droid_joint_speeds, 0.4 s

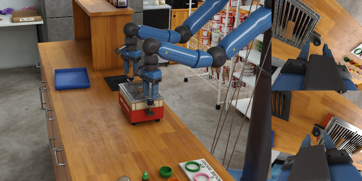R joints -12 47 61 0 -108 158, 671 -90 168, 0 0 -100, -56 83 0, 46. L joints -1 45 65 0 -111 -158, 673 205 168, 0 0 -100, -36 93 0, 46. Torso joints 831. Base. Camera 1186 1593 839, -28 -87 -40, -95 31 0

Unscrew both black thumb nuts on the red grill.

[0.00, -0.02, -0.03, 0.00, 0.05, 0.00, 0.51, 0.00, -0.04, -0.01, 0.00, 0.05, 0.01, 0.51, 0.000, 0.000, 0.000, 0.000]
